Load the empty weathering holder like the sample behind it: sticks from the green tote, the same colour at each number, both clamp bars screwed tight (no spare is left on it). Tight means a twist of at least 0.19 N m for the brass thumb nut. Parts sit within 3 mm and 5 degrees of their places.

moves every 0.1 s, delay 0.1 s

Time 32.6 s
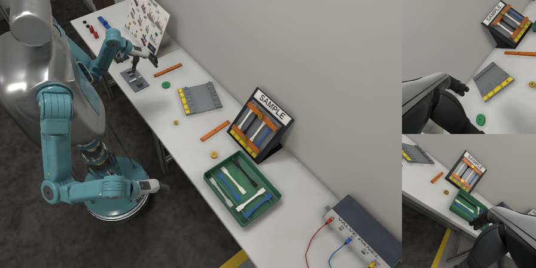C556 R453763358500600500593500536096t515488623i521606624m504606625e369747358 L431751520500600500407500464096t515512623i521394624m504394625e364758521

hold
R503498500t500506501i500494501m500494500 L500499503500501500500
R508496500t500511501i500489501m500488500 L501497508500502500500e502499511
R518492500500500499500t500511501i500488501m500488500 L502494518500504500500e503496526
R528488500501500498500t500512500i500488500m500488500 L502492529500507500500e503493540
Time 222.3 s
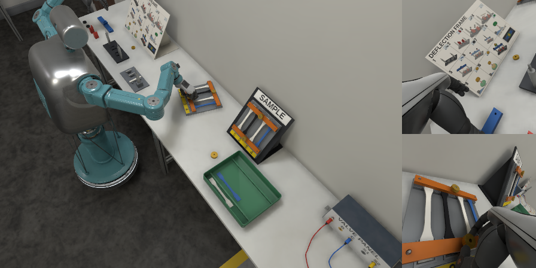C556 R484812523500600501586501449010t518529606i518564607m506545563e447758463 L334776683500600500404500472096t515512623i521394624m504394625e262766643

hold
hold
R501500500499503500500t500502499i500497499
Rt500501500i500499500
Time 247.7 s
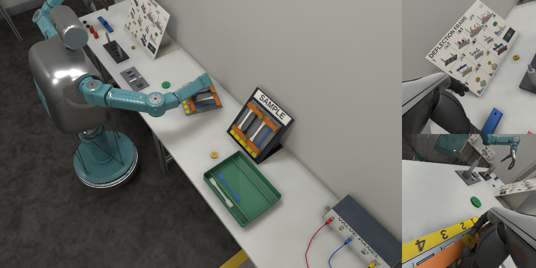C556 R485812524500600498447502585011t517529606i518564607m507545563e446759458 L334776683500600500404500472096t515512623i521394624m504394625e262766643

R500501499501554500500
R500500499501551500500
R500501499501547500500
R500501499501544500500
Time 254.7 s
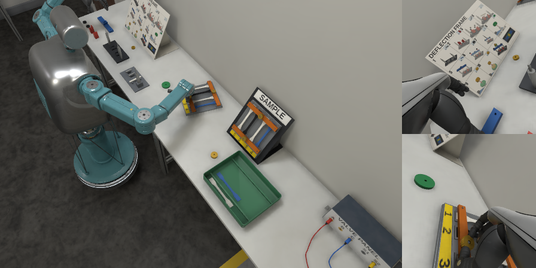C556 R485811523499600500529500596011t517527607i518563608m507544567e438758443 L334776683500600500404500472096t515512623i521394624m504394625e262766643

R500501500500503500500t502516492i503482490m500500497
R500501500500511500500m500500497
R499501500500518500500i503483490
R498501501500520501500t502515492m500501498
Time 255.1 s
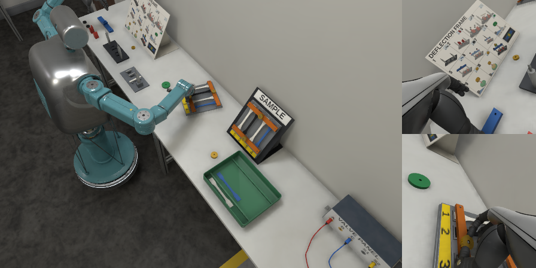C556 R485811523499600501541500591011t516528607i519563608m507544564e437758441 L334776683500600500404500472096t515512623i521394624m504394625e262766643

R500501500500521501500i502484491
R500501500500521500500
R500501500499521500500e500497500
R499501501499521500500t504514493
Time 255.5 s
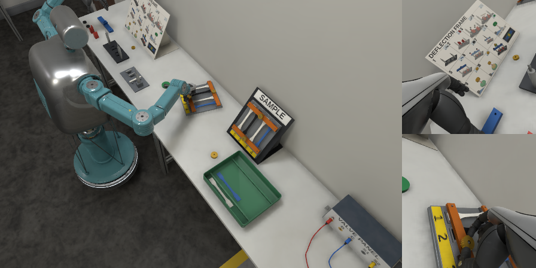C556 R485811523499600501566500575011t515528607i521563609m507545563e437757440 L334776683500600500404500472096t515512623i521394624m504394625e262766643

R499501501500522500500
R499501501500522500500t507514492
R500501501500521501500
R500501501500521501500
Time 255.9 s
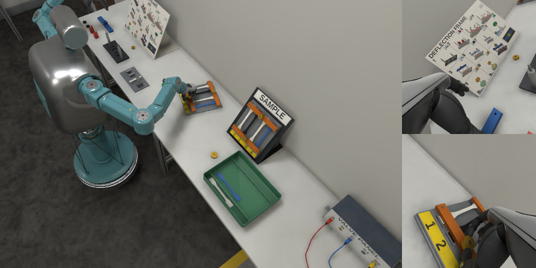C556 R485811523499600501585500553011t513528607i521563609m507545563e438757442 L334776683500600500404500472096t515512623i521394624m504394625e262766643

R500501501500520500500
R500501501499515500500
R500501501499510500500
R500501501499508500500t509514493
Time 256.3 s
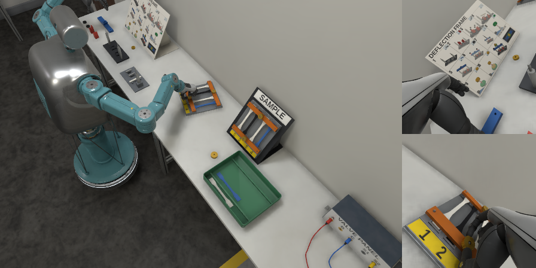C556 R485811523500600501594500534011t514528608i521563609m507545563e439757444 L334776683500600500404500472096t515512623i521394624m504394625e262766643

R500501500500508500500
R500501500500508500500e503498505
R500501500500509501500
R500501500499514501500
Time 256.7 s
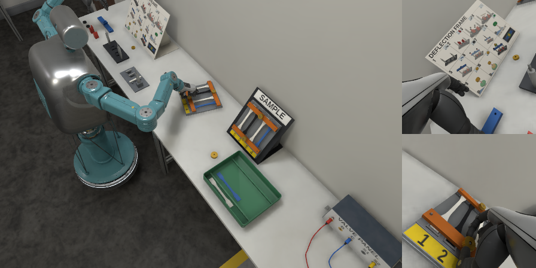C556 R485811524500600501597500524011t516528607i521563609m507545563e440757446 L334776683500600500404500472096t515512623i521394624m504394625e262766643

R500501499499516500500
R500501499500511500500
Rt506513493i499485491
Rt504512494i499485492
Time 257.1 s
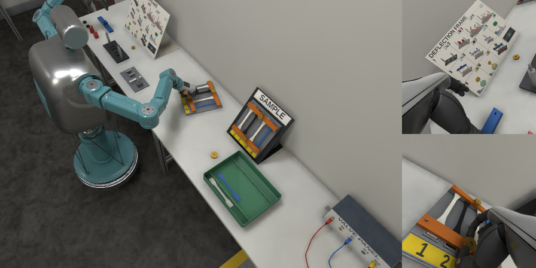C556 R485812524500600501600500509010t520529607i521562608m507545563e442757449 L334777683500600500404500472096t515512623i521394624m504394625e262766643

R500500499500500500500t502511495i500487493
Rt499507497i502489494
hold
hold
Rt498507497i503487493
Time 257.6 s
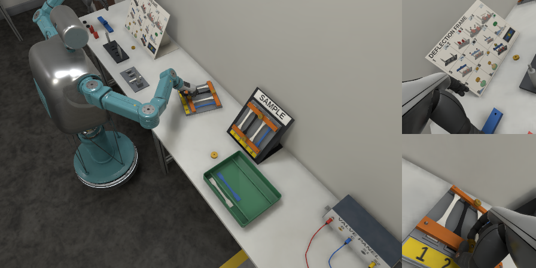C556 R485812524500600501600500509005t524533605i518560608m507545563e442757450 L334776683500600500404500472096t515512623i521394624m504394625e262766643

Rt498509497i503485493
R500500500t497508498i502487494
Ri501487493
hold
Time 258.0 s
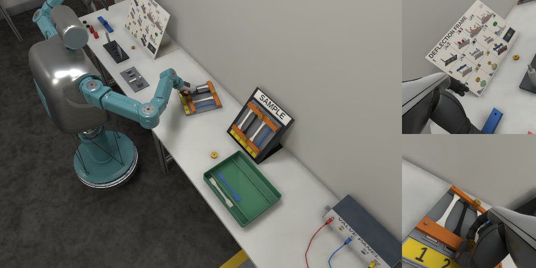C556 R485811524500600502600500509003t523533606i520557608m507545563e442757450 L334776683500600500404500472096t515512623i521394624m504394625e262766643

Rt498509496i501487493
R501500497t497509495i498495497
Ri498500499
Rt497506497
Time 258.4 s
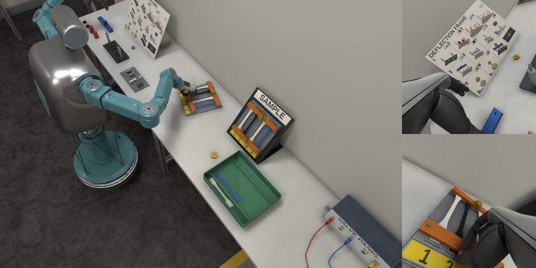C556 R485812525500600502600500509000t521539604i520550605m507545563e443758450 L334777683500600500404500472096t515512623i521394624m504394625e262766643

hold
hold
Rt497499500i499503500m500499502
Rt497492502i498511502m500499506
Rt496485502i497517503m500497508
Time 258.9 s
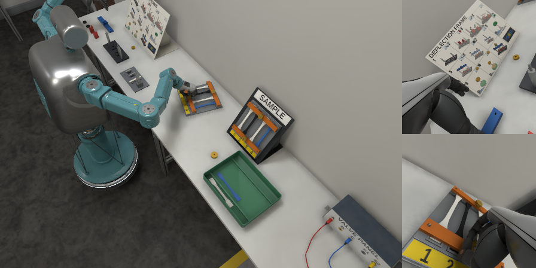C556 R485812525500600501600500509000t521540604i520554604m507544564e443758450 L334777683500600500404500472096t515512623i521394624m504394625e262766643

Rt496484503i498515503m500499508
Rt495485503m500500506
Rt496489502
Rt498496500
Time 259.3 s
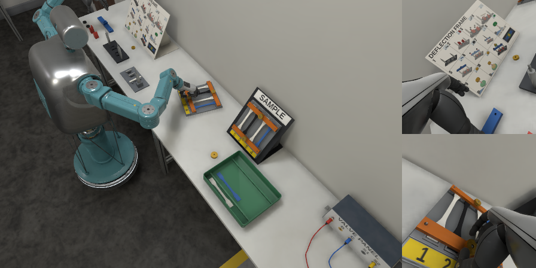C556 R485812524500600501600500509020t516522607i517570608m507543574e442757450 L334776683500600500404500473096t515512623i521394624m504394625e262766643

Rt500501500
Rt501503500
Rt501503500
hold
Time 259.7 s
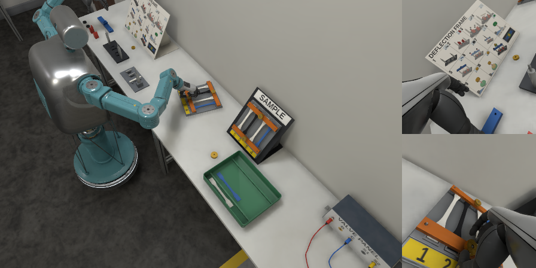C556 R485812524500600502600500509020t516522607i517570608m507543574e442757450 L334776683500600500404500472096t515512623i521394624m504394625e262766643

hold
hold
Rt500498500i499502500
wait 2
R499500497
R497500495
R497500494
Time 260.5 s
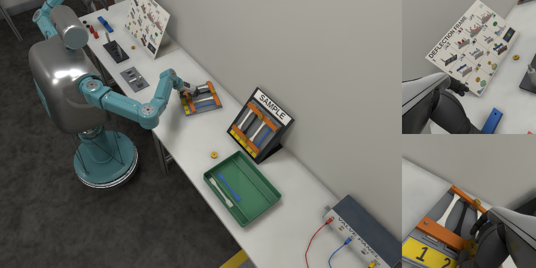C556 R485812523500600502600500509021t516522607i517572608m507543574e442757449 L334776683500600500404500472096t515512623i521394624m504394625e262766643

R498499495500498500500
R500499497500491500500
R500500499500482500500
R500501500500471500500
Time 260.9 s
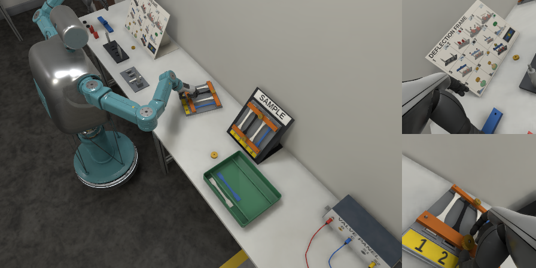C556 R484811522500600501598500522021t516522607i517572608m507543574e440757445 L334776683500600500404500472096t515512623i521394624m504394625e262766643

R501500500500462500500
R501500500500458500500
R501500500501457500500
R501500500501457501500
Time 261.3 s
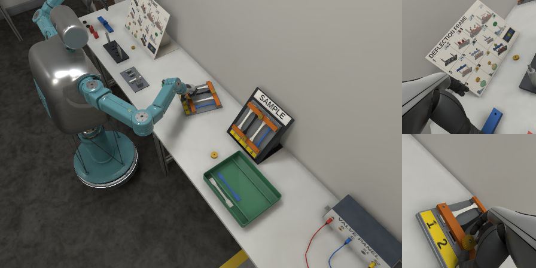C556 R484812522499600501570500572021t516522607i517572608m507543574e436757439 L334776683500600500404500472096t515512623i521394624m504394625e262766643

R501500500500459500500
R500499501500465500500
R500500501501474500500
R500500501501485500500
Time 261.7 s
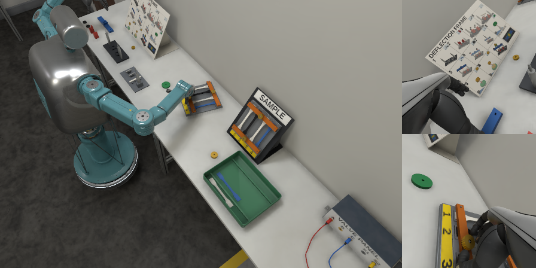C556 R485811522498600501527500596021t516522607i517572608m507543574e438758442 L334776683500600500404500472096t515512623i521394624m504394625e262766643

R500500500500494500500e502497503
hold
hold
hold
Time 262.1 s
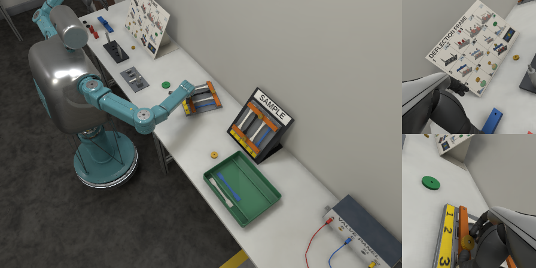C556 R485811522498600501522500598021t516522607i517572608m507543574e438757443 L334776683500600500404500472096t515512623i521394624m504394625e262766643

Rt500502500i500498500
Rt501508500i501492500
Rt501511500i501490500
Rt501504499i501497499m500500499
Rt501508496i502493496m500500497
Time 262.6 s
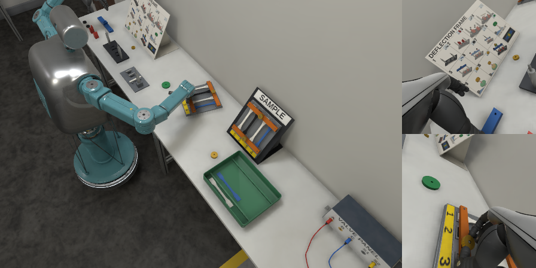C556 R485811522498600501522500598011t517528607i517565608m507543574e438757442 L334776683500600500404500472096t515512623i521394624m504394625e262766643

Rt502514493i503487492
Rt501515493i502486492m500500497
Rt501517492i502484492m500500497
Rt502517492i503483492m500500497
Rm500500497
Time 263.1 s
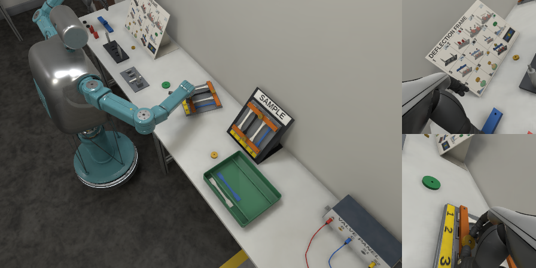C556 R485811522498600501522500598010t517529606i517565607m507543570e438757442 L334776683500600500404500472096t515512623i521394624m504394625e262766643

Rm500500497
hold
R498501500500503500500t500518491m500500497
R498501500499510500500
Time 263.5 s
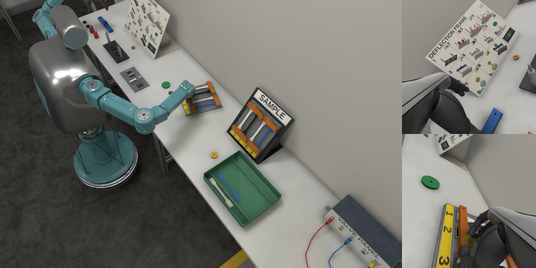C556 R485811522498600501523499597010t519529607i520565608m507543566e438757442 L334776683500600500404500472096t515512623i521394624m504394625e262766643

R498501500499516500500
R499501500500519500500t502518491m500501498
R499501500500520500500
R500501500500520500500
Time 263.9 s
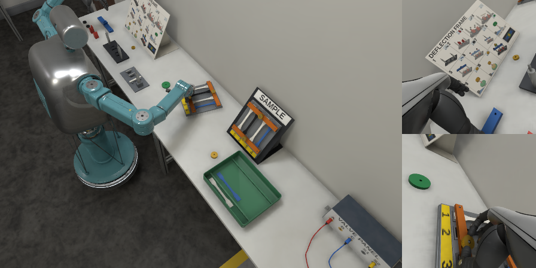C556 R485811522499600501544500590010t515529607i521565608m507544564e436757440 L334776683500600500404500472096t515512623i521394624m504394625e262766643

R500501499500520500500
R501501499500520500500
R501501499500518501500t509518491m500501500
R502501498500513501500
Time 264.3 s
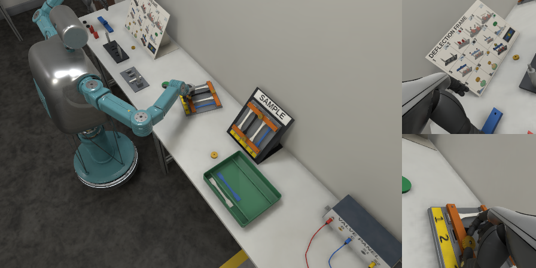C556 R484811522499600501566499575010t512530606i521565608m507544563e436757439 L334776683500600500404500472096t515512623i521394624m504394625e262766643

R502501498500509500500
R501500500500500500500
hold
hold
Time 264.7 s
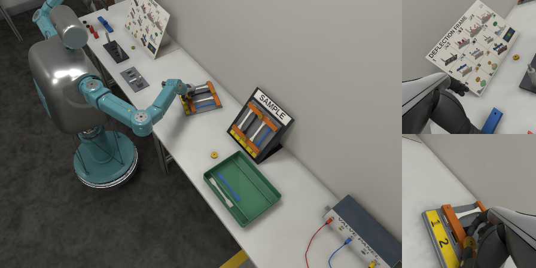C556 R484811523499600502572499570010t513530606i521565608m507545563e436757439 L334776683500600500404500472096t515512623i521394624m504394625e262766643

Rt509518491
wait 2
Rt508517492
Rt504508497i499493497
Rt499500500i500501500
Rt499499500
R501501499t499498500i500502500
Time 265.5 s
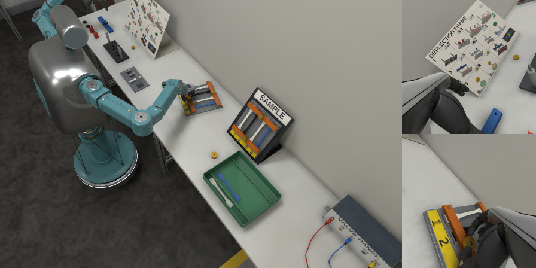C556 R484811522499600502571500571011t513529607i521565608m507545563e436757439 L334776683500600500404500472096t515512623i521394624m504394625e262766643

Rt500497501i500503500
Rt499495500i500504500
Rt501495500i498504500m500499505
Rt503497500m500499506
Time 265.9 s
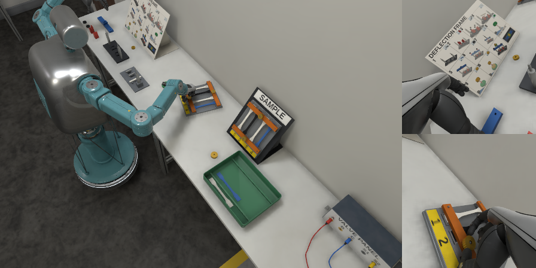C556 R484811522499600502571500570017t513525607i521569608m507545563e436757439 L334776683500600500404500472096t515512623i521394624m504394625e262766643

Rt503499500i497501500m500500506
Rm500500506
Rt501500499m500499505
Ri499500499
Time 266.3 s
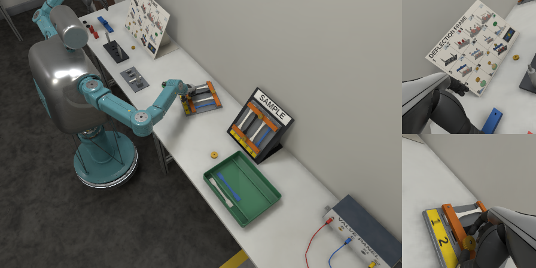C556 R484811522499600502571500570019t516523607i518570608m507544570e436757439 L334776683500600500404500472096t515512623i521394624m504394625e262766643

Rt501500500m499500502
hold
Rm500500501
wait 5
R499500501
hold
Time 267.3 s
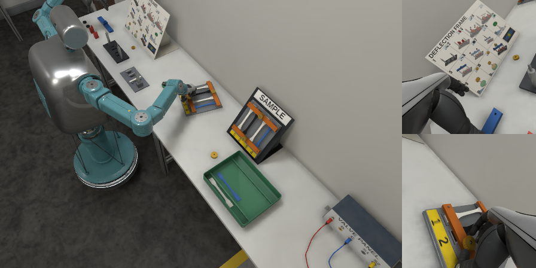C556 R484811522499600502571500570019t517523607i517570607m506543574e436757439 L334776683500600500404500472096t515512623i521394624m504394625e262766643

hold
hold
R500498500
R501496499
R501491498500499500500
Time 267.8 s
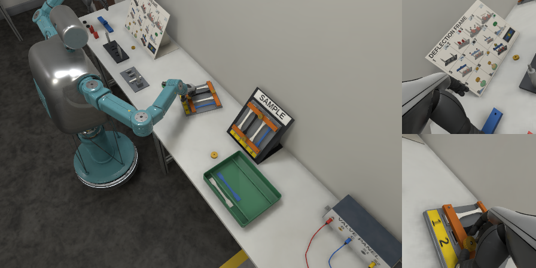C556 R484811523499600502571500570019t517523607i517570607m506543574e436757439 L334776683500600500404500472096t515512623i521394624m504394625e262766643

R502486494
R505479487500498500500
R509474479500496500500
R513469471499495500500
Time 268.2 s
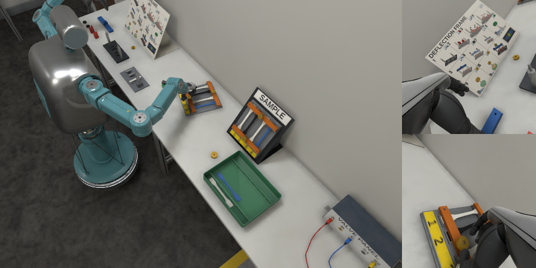C556 R485804519499600502569500572019t517523607i517570607m506543574e433755436 L334776683500600500404500472096t515512623i521394624m504394625e262766643

R515466465499494499500
R516465462499493499500
R516465461500493500500
R515468465500494500500
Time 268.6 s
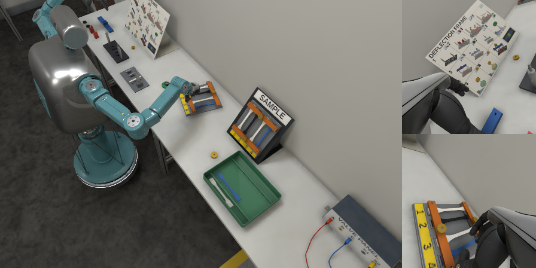C556 R492790504500600501562500578019t517523607i517570607m506543574e429753432 L334776683500600500404500472096t515512623i521394624m504394625e262766643

R513473470499495500500
R509481479499496500500
R505487487
R502494494499499500500
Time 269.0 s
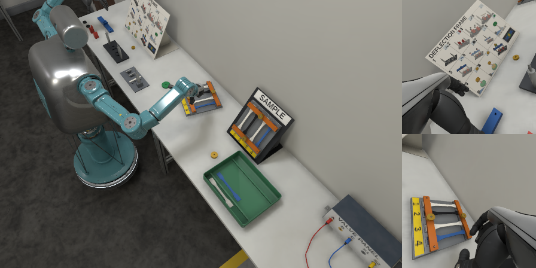C556 R496780493500600501557500582019t517523607i517570607m506543574e429752431 L334776683500600500404500472096t515512623i521394624m504394625e262766643

R501498498
hold
hold
hold
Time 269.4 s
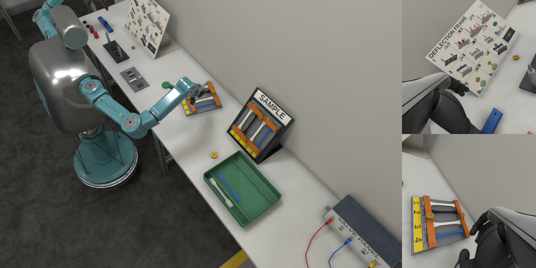C556 R497779492500600500556500583019t517523607i517570607m506543574e430752432 L334776683500600500404500472096t515512623i521394624m504394625e262766643

hold
hold
hold
hold
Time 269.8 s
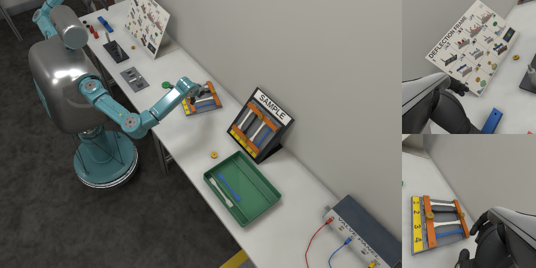C556 R497779492500600500557500582019t517523607i517570607m506543574e430752432 L334776683500600500404500472096t515512623i521394624m504394625e262766643

hold
hold
hold
hold
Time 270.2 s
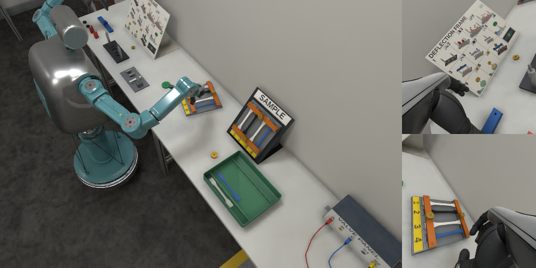C556 R497779492500600500557500582019t517523607i517570607m506543574e430752432 L334776683500600500404500472096t515512623i521394624m504394625e262766643

done
